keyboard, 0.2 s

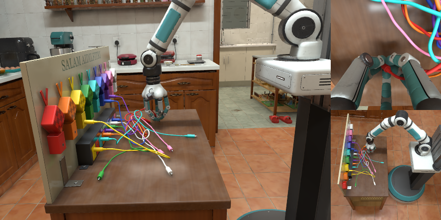R -50 341 1043, 5 100 0, -48 2 88, 8, tips 0 -11 146, 10 -3 145, 7 9 144, -7 12 146, -17 -5 144. Base. Camera 1184, -1 28 96, 100 4 0

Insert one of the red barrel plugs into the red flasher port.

> a4 r10 x8 index -1 0 0 middle 0 1 1 little -1 -1 1
